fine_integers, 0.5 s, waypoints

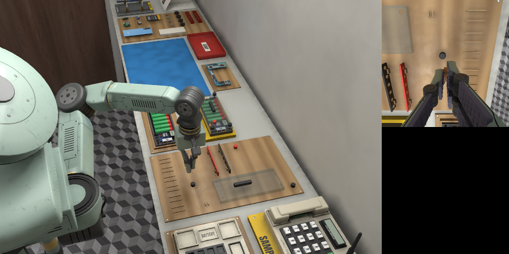R 577 123 916, 0 -1 -100, -99 13 0, 4. Base. Camera 286 -618 1783, 28 69 -67, 93 -37 0
57743,12286,91574,20677,-23583,109,395,0,0,0

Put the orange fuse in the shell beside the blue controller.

54652,31420,91054,20707,-23614,-7,0,-5,11,0
